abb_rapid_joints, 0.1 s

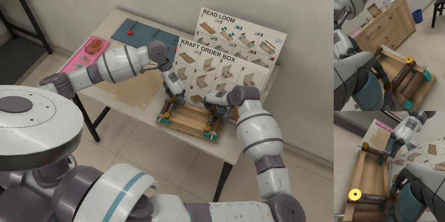R joints 60 49 -53 97 83 -63 -39, 670 -198 883, -1 -2 -100, 32 95 -2, 6, tips 25 41 132, 26 80 134, 9 54 80. L joints 65 26 -56 86 85 -80 -63, 658 -5 881, 1 -1 -100, 31 95 0, 6, tips 24 -41 133, 26 -80 135, 9 -54 80. Torso joints 525. Base. Camera -41 -398 2068, 45 28 -85, 47 -88 -5
T_ROB_R: MoveAbsJ [59.7,48.9,-52.7,96.6,83.3,-63.0,-39.1], vmax, fine, tool0;
T_ROB_R: g_MoveTo 5.7;
T_ROB_R: Set_thumb [24.9,41.1,132.2];
T_ROB_R: Set_index [26.2,80.0,134.2];
T_ROB_R: Set_middle [8.6,54.5,79.8];
T_ROB_L: MoveAbsJ [65.2,26.0,-55.7,85.9,85.2,-80.4,-63.1], vmax, fine, tool0;
T_ROB_L: g_MoveTo 6.3;
T_ROB_L: Set_thumb [23.9,-40.6,132.7];
T_ROB_L: Set_index [25.9,-80.4,135.1];
T_ROB_L: Set_middle [8.7,-54.3,80.1];
Set_torso [525.1];
Set_base [0.0,0.0,0.0];

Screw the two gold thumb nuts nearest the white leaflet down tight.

T_ROB_R: MoveAbsJ [56.7,51.2,-51.8,102.4,71.2,-57.0,-16.9], vmax, fine, tool0;
T_ROB_R: g_MoveTo 3.1;
T_ROB_R: Set_thumb [24.9,42.1,132.2];
T_ROB_R: Set_index [26.2,79.0,134.2];
T_ROB_R: Set_middle [8.6,54.5,80.8];
T_ROB_L: MoveAbsJ [68.6,22.7,-58.1,79.9,89.4,-89.4,-78.3], vmax, fine, tool0;
T_ROB_L: g_MoveTo 4.2;
T_ROB_L: Set_thumb [23.9,-41.6,132.7];
T_ROB_L: Set_index [25.9,-79.4,135.1];
T_ROB_L: Set_middle [8.7,-54.3,81.1];
Set_base [0.1,0.0,0.0];
